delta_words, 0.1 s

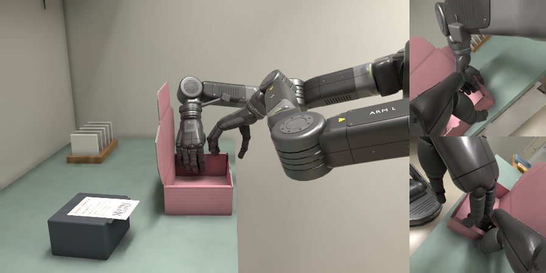R -13 369 968, 12 99 10, -7 11 -99, 6, tips 10 35 124, 21 54 124, 4 56 124, -12 58 121, -28 57 109. L 65 319 955, -10 99 4, 96 11 -24, 52, tips 15 -14 124, 21 -80 124, 4 -80 125, -12 -81 122, -27 -83 109. Base. Camera 1200, 0 28 96, 100 1 0

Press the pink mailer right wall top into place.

R down 1 tipaway 0 close 6t502509498i500495498m500498499r500500500l501499500 L right 1 down 22 near 5 tipnear 1 tipright 2t500500500i501499501m500500500r500500500l500501500 B500500500
